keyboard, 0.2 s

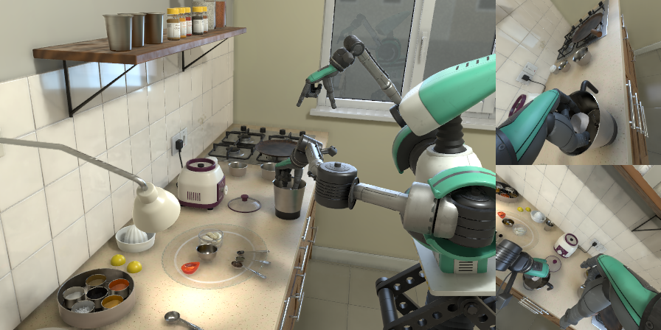R 237 339 1476, 0 100 0, -99 0 17, 72, tips 15 -12 123, 15 106 124, 6 43 75, -10 40 66, -22 39 60. L 156 622 1408, -9 100 0, 37 3 -93, 26, tips 16 -19 124, 14 -75 125, 6 -45 65, -10 -43 57, -22 -41 52. Camera 1558, 1 36 93, 100 -2 0

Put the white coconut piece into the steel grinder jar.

R> x1 L> f2 w1 x15
